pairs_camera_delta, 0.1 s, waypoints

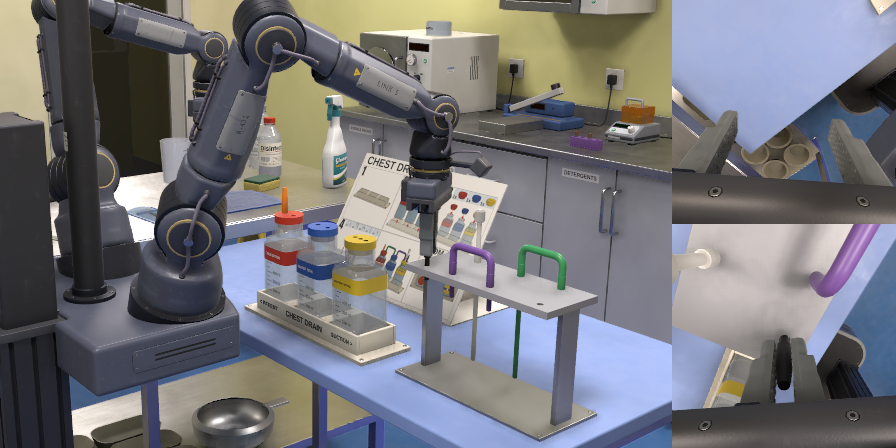R 153 38 1595, -1 97 26, -36 24 -90, 12. L -269 -156 2069, -1 97 26, -12 25 -96, 74. Base. Camera 1534, 1 -97 -26

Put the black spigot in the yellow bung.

R: position x=+0 y=-32 z=-8 rotation rx=+0.1 ry=+0.0 rz=+0.1 grip=-3 | L: position x=+0 y=+0 z=+0 | base forward=+0 left=+0 turn_left=+0.0
